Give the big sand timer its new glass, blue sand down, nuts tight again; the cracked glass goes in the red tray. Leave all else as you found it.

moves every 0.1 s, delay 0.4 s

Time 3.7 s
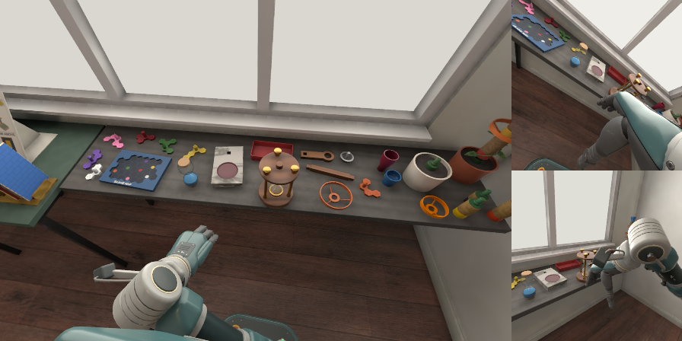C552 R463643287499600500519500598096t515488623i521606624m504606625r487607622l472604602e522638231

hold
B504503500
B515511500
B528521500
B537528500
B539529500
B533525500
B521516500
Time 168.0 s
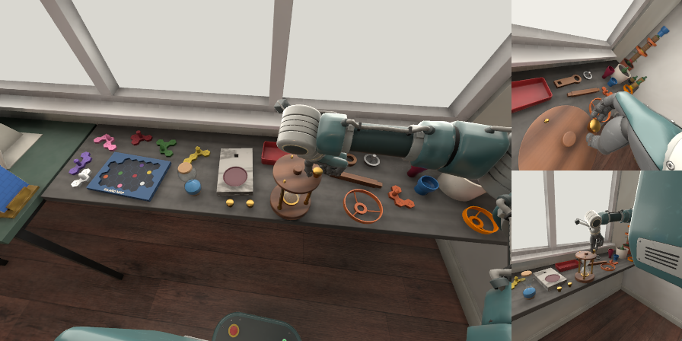C553 R543619336498600503596501528030t515525625i524569625m506569625r490540566l479539560e593559293

R498500500500498500500t500504500i500497500m500497500
R499500500500495500500t500506500i500495500m500495500e502491499
R499499499500486500500i500495500m500495500
R499499499500475500500t500505500i500495500m500495500
R500500499501462500500t500500499i500494500m500499500
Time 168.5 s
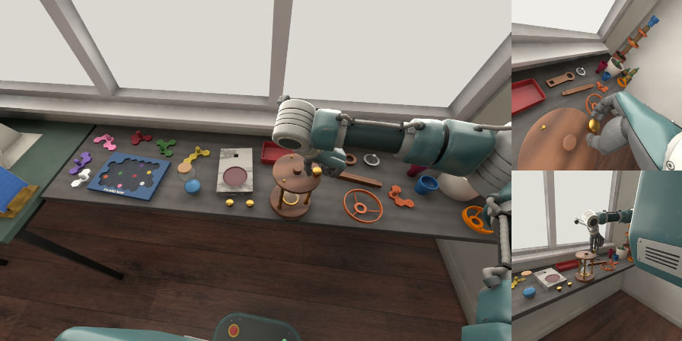C553 R543619335499600502597501524029t515525625i524569625m506569625r490540566l479539560e592559294

R500500500501453499500t500505499i499498500m500498499e531490472
R500500500500449499500t500510497i499498499m500496498r500501498l500501498
R499500500500447500500t500515496i499497498m500495498r500500497l501500497e535491460
R500499500501447500500t500514496i499496498r500500497l501501497
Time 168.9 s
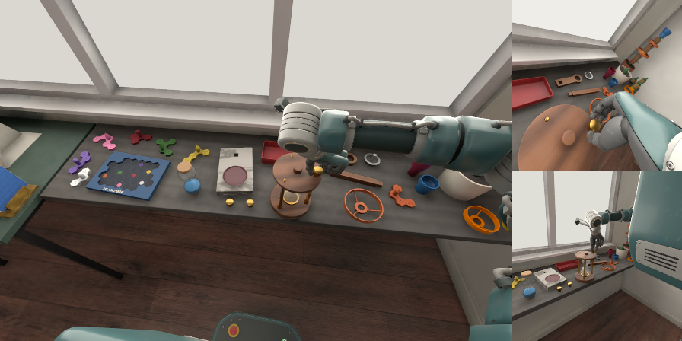C553 R543618336498600502586501550020t515529625i524564626m506564626r490540566l479539560e598554288

R500499500501448500500r500500497l501501497
R500499501501453500500t499512497i499495499r500500497e517494471
R500499501501458500500r500500497l500500498
R500499501500462500500r500500497l500500498
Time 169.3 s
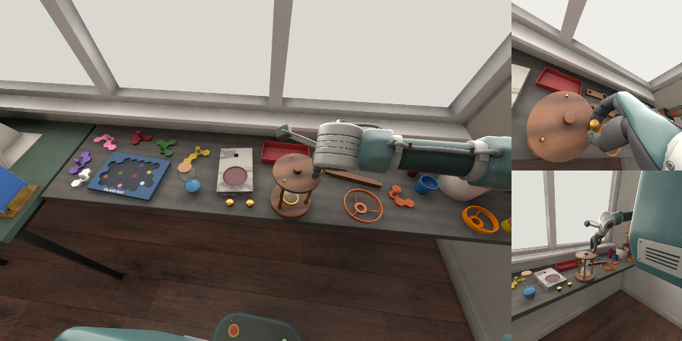C553 R543620336497600499526502596019t516530624i524563625m506564625r490540564l479539558e612551273

R500499501500465501500
R500499501500467501500r500501497l500501498
R500498502501468500500e498500504
R499498502501467500500
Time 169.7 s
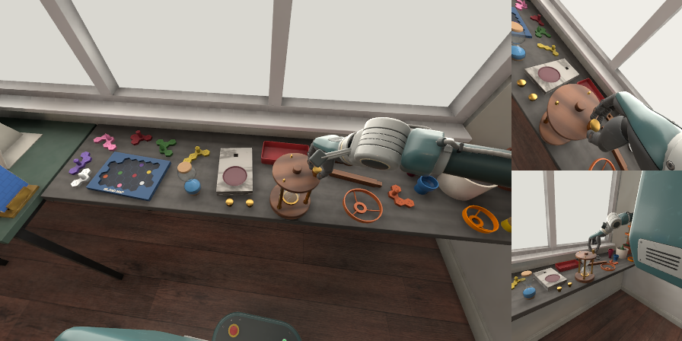C553 R543619335499600498459501591019t516530624i524564626m506564625r490540560l479540555e616548265

R499499501500465500500t497511497r499501499l500501499e494509512
R498498500499463500500
R497498500500457500500
R497499500500450500500r500502499l500500499e479513531
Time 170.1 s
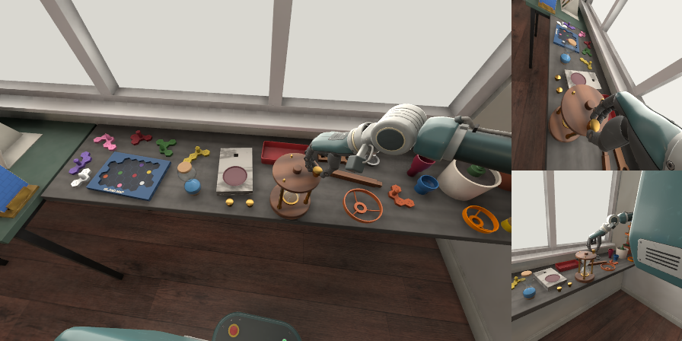C553 R543620336500600498420501560019t517530624i524564626m506564625r490541557l479541552e616549266

R497499499500447500500
R497499499499447499500
R497499499499447499500e465502537
R496499498499450499500
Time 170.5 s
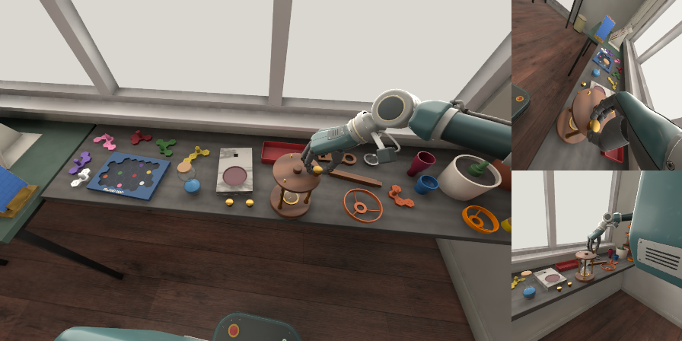C553 R543619336501600498400501504019t516530624i524564626m506564625r490542556l478542551e610554276

R496499498499460499500
R497499498499473499500
R497499498499486499500
hold
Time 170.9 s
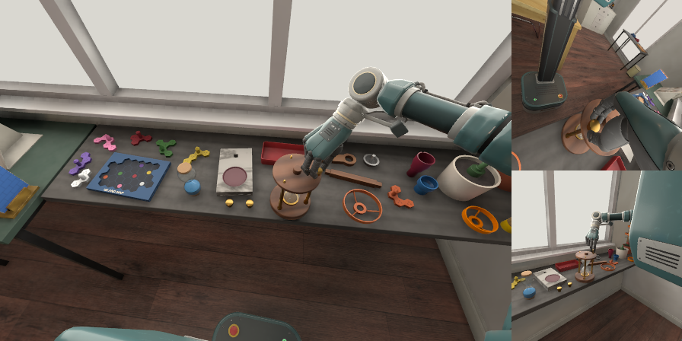C553 R543620336502600499421501439019t516530624i524564626m506564625r490543556l478542551e600555287

hold
hold
R498498498
R498497498
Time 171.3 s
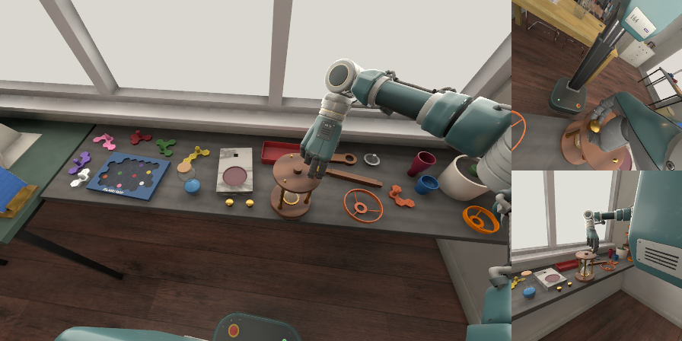C553 R544619336503600500454501411019t515530624i524563626m506564626r490543556l478542551e592555293

R498495498e500497500
R498495498e500497500
Re500499500
R499499499500500500500
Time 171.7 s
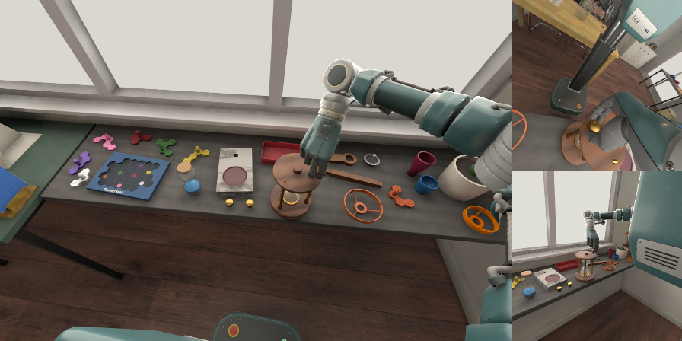C553 R544619336503600499454501411019t514530624i524563626m506564626r490543556l478542551e592555293

hold
Rt502511497
hold
hold
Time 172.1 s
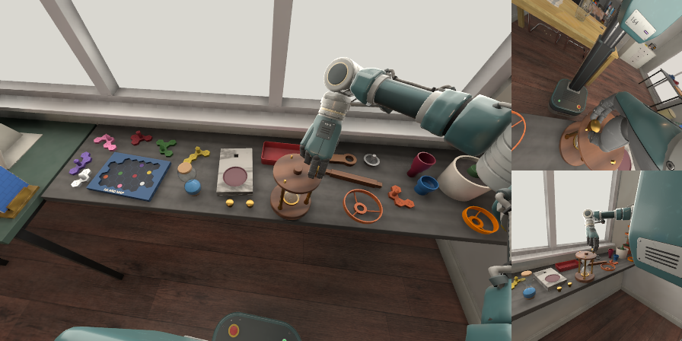C553 R544618335503600499454501411019t513530624i524563626m506565626r490543556l478542551e592555293

hold
R499499499t501509498i499496499
Rt501507498i500497499m500495498
hold
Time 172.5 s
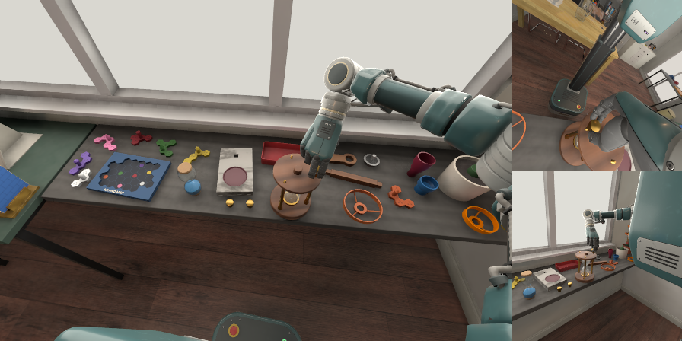C553 R544618335503600499454501411019t514530624i524563626m506565626r490543556l478542551e592555293

hold
R499497499500501500500t501508498m500496498
R500490499500505500500
R502483498500510500500
R511484496500520500500e519492484
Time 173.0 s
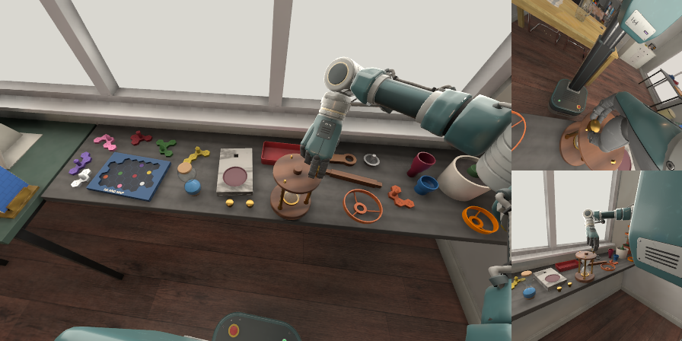C553 R544618335503600499454501411019t514530624i524563625m506564626r490543556l478542551e592555293

R518491495500530501500e529495474
R522500495500537501500e533501468
R520506495500539501500e531504467
R517510495500540500500t502509498e529506465
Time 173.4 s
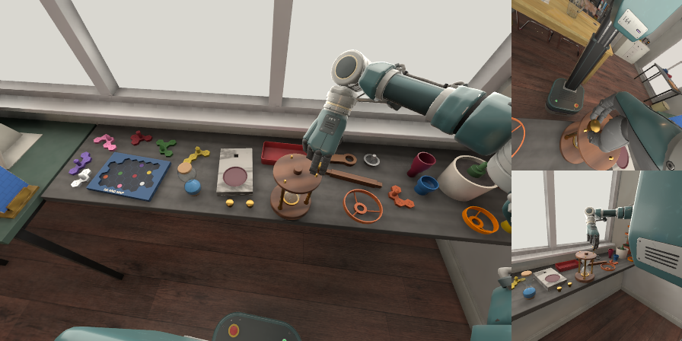C553 R546612335503600499439501420019t514530624i524563625m506565625r490543556l478542551e597552289

R514511497500540500500t502510498i499496499m500495499e526504464
R511513497500540501500t502511497e523503464
R509515497500540501500t501511497i499495498m499494498e520504465
R508517497500540500500e516502468
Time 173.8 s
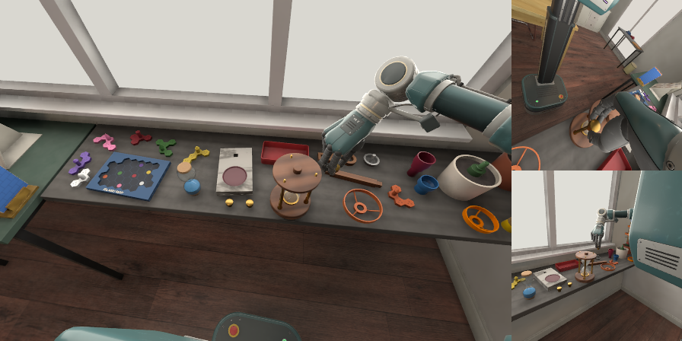C553 R554615333502600497406501466019t515530624i524563625m506565625r490543556l478542551e610553275

R507517498500540500500e513501472
R505517499500539501500e510497475
R504518499500537500500e507495482
R504518498500535500500e505498487
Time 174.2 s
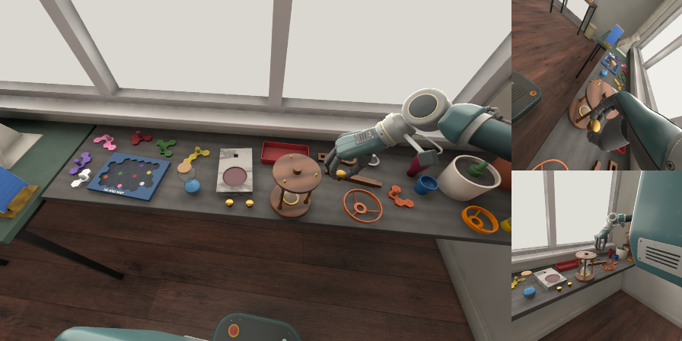C553 R559622332500600497404501526019t515530624i524564625m506564625r490543556l478542551e618554260

R502518498500533500500
R502522498500530501500
R502532499500527501500
R504541499501522500500e499536498
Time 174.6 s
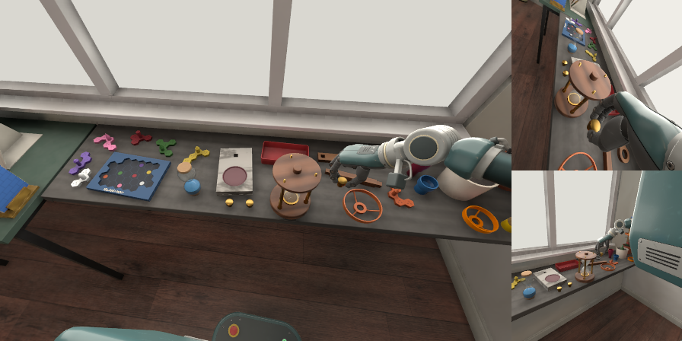C553 R561630332499600497432501573019t515530624i524564625m505564625r490543556l478542551e622553252

R503547500501512499500
R503548499
R500539500
R499529500
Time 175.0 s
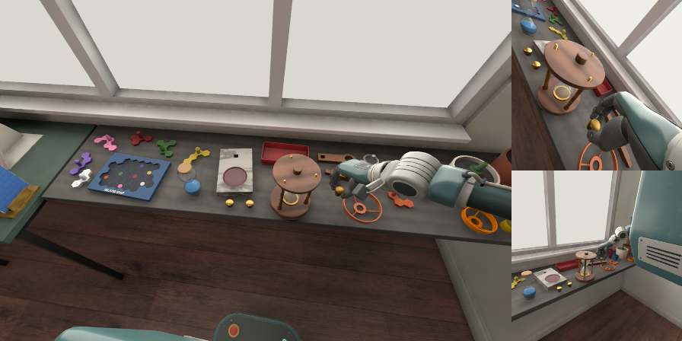C553 R563643331497600498466501594019t515530624i524564625m505564625r490543556l478542551e622561252

R500518500t500510497
R500510499t500507498i499496499m501496499
R499503499
hold
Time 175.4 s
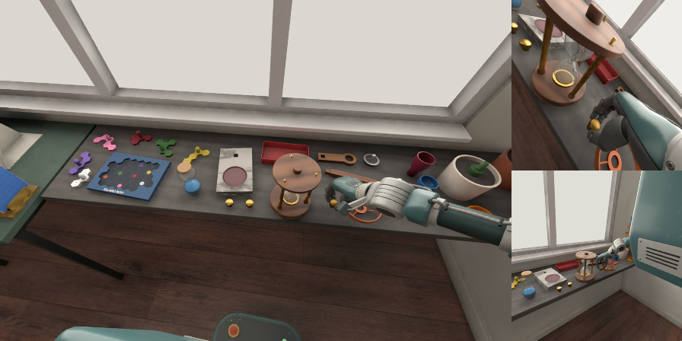C553 R563660331497600498469501595019t515530624i524564625m505564625r490543556l478542551e619570254

hold
hold
R499501499
R499503499
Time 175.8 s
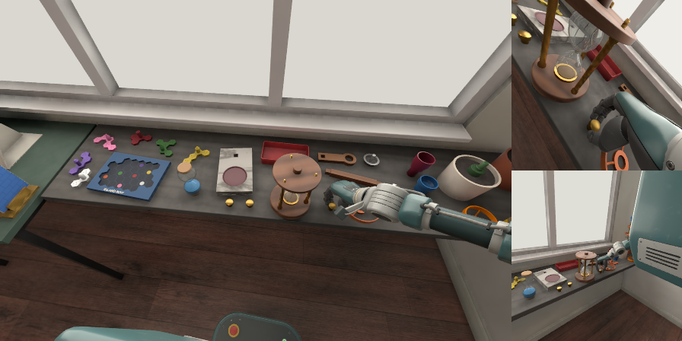C553 R564663331498600499469501595019t515530624i524564625m506565626r490543556l478542551e619572255

R499504500
R499499499
R500498499
hold
hold
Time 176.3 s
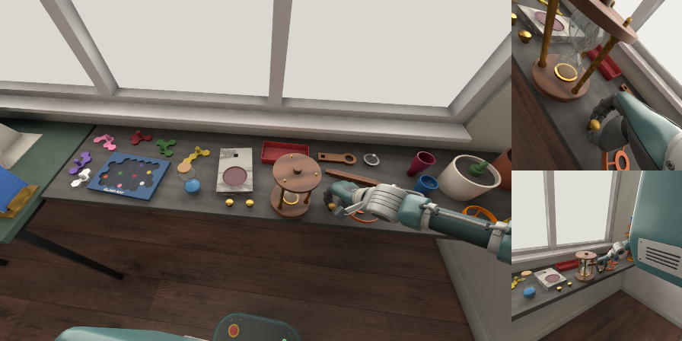C553 R563664331497600499469500595019t515530624i524563625m506564625r490543556l478542551e619573255

hold
hold
Rt500505499i499498500m500497499
Rt500501500i500499500m500499500
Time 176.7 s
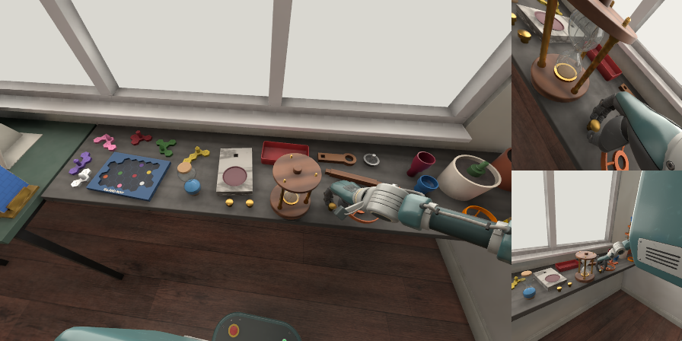C553 R564663331498600499469501595019t515530624i524563625m506564626r490543556l478542551e619572255

Rt500499500i500501500m500501500
Rt500499500i500502500m500502500
Rt500498500i500502500m500503500
Rt500497500i500503500m500503500
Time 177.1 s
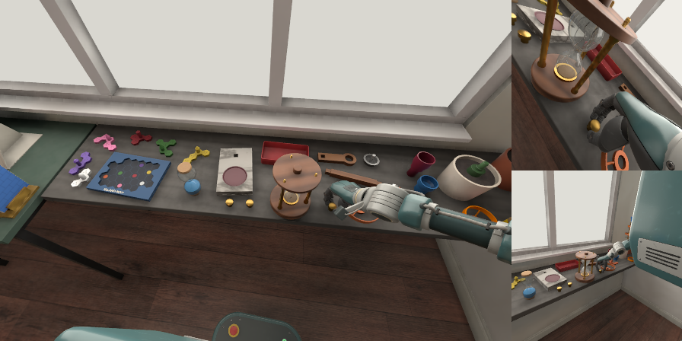C553 R564663331498600499469501595020t515529624i524564625m506564626r490543556l478542551e619572255

Rt500494500i500505500m500506500r500498502l500499502
Ri500505500r500499504l500499503
Rr500498507l501497504
Ri500502500l501499505
